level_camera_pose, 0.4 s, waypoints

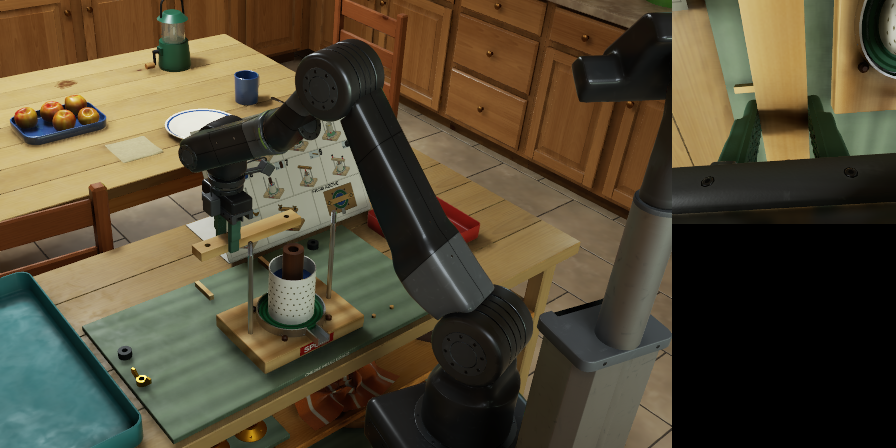R -165 887 1312, -1 100 0, 63 0 -78, 35. Base. Camera 1044, 3 54 84, 100 -6 0
R459722578499600500563500422035 B500500500

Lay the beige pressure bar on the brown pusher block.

R474693560500600500563500422000
